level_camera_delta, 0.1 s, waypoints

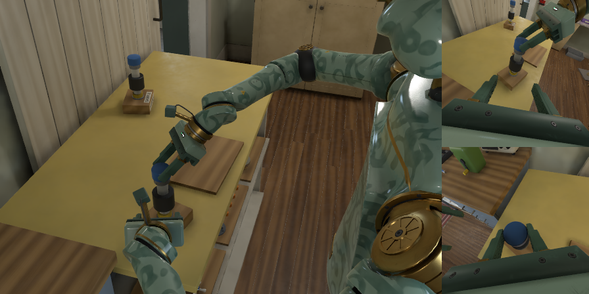R -134 694 828, -67 71 -23, -33 0 94, 46. L -124 701 672, -7 50 86, 100 0 8, 72. Base. Camera 894, 1 60 80, 100 -2 0

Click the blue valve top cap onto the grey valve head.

R500500500500501500530 L500501500499501499500 B500501500
